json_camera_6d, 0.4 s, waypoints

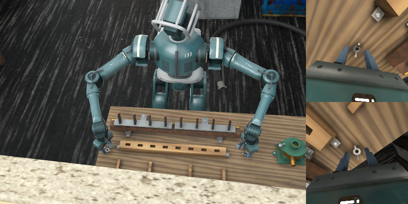R -267 268 1809, 8 62 78, -59 66 -47, 47. L 516 274 1732, 6 62 78, -28 -74 61, 47. Base. Camera 1589, -7 -62 -78
{"right": {"position": [-0.267, 0.268, 1.809], "rotation": [0.802, 0.420, -0.424, -0.591, 0.658, -0.466], "gripper": 0.047}, "left": {"position": [0.516, 0.274, 1.732], "rotation": [-0.958, 0.259, -0.128, -0.281, -0.738, 0.613], "gripper": 0.047}, "base": [0.000, 0.000, 0.000]}

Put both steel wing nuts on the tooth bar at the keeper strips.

{"right": {"position": [-0.265, 0.279, 1.822], "rotation": [0.800, 0.424, -0.424, -0.594, 0.656, -0.466], "gripper": 0.047}, "left": {"position": [0.517, 0.286, 1.746], "rotation": [-0.957, 0.259, -0.127, -0.281, -0.738, 0.614], "gripper": 0.047}, "base": [0.000, 0.000, 0.000]}
